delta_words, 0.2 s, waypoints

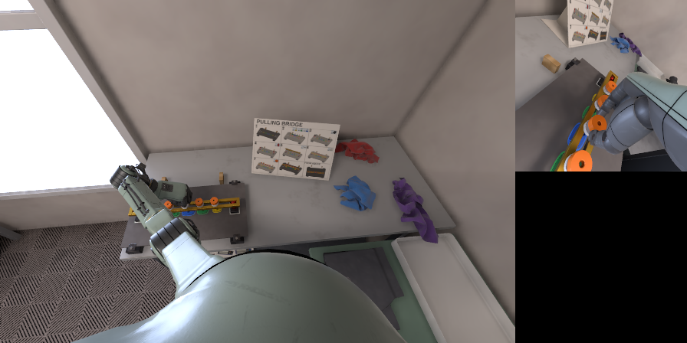R -323 812 453, 3 100 -1, 99 -2 14, 15, tips 20 32 148, 21 78 150, 8 54 76, -14 51 68. Base. Head 10 53. Camera 948, 0 80 61, 100 0 0

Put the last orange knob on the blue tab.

R near 1 cw 10 close 1t500499500i501501500m500500500r500499500 B500500500 E499500
